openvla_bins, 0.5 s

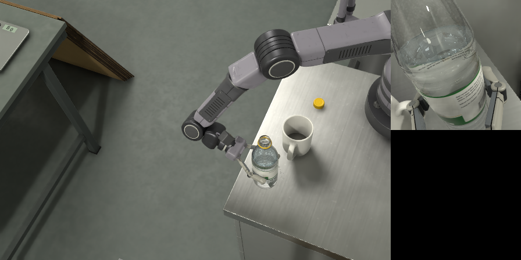R 173 90 1212, 85 51 -12, -52 78 -35, 58. Camera 1230, -12 -49 -86

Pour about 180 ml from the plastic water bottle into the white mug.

124 115 141 128 129 130 147
